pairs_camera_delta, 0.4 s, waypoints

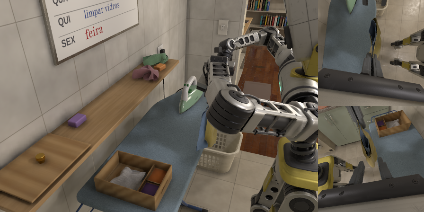R 251 -85 1142, -30 91 -29, -91 -19 36, 36. L 201 -18 1021, 6 54 84, 86 40 -31, 3. Base. Camera 1653, -2 -87 -50

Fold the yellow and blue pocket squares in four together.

R: position x=-10 y=+29 z=-9 rotation rx=+0.2 ry=-1.9 rz=-1.1 | L: position x=+0 y=+0 z=+0 grip=+1
